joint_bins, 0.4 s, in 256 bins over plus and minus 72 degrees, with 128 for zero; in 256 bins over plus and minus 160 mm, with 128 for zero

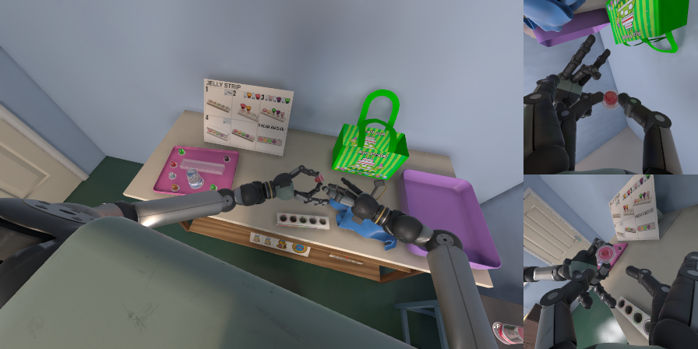R joints 9 25 -12 88 -61 16 143, 529 -52 207, 30 95 -11, 72 -31 -62, 46, tips 0 -33 145, 23 102 130, 0 30 146, -23 102 130. L joints 15 38 -55 97 4 18 -77, 540 0 211, 57 -82 4, 76 54 36, 18, tips 0 19 145, 23 -79 144, 0 -17 146, -23 -78 144. Torso joints 834. Base. Head 22 55. Camera 120 27 790, 53 21 -82, 38 -93 0

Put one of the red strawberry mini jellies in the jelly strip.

130 124 126 127 130 126 128 80 128 132 128 128 128 128 128 125 128 128 128 128 128 128 128 128 128 128 128 7 128 128 128 128 128 128 128 128 128 128 128 128 128 128 128 128 128 128
